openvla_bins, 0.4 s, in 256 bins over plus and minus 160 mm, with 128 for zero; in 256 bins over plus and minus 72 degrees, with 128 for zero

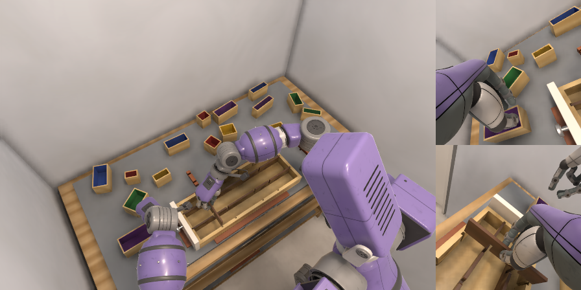R -28 215 1066, 2 60 80, -75 54 -39, 1, tips 17 41 123, 22 58 124, 4 56 121, -10 40 67. L -202 238 960, 1 58 81, 68 59 -43, 14, tips 14 -28 124, 21 -56 125, 4 -57 126, -10 -40 66. Base. Camera 1104, 0 -58 -81

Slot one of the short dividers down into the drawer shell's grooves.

129 131 130 134 128 125 0 128 128 128 128 128 128 128 128 128 128 128 128 128 128 128 128 128 128 38 128 128 128 128 128 128 128 128 128 128 128 128 128 128 128
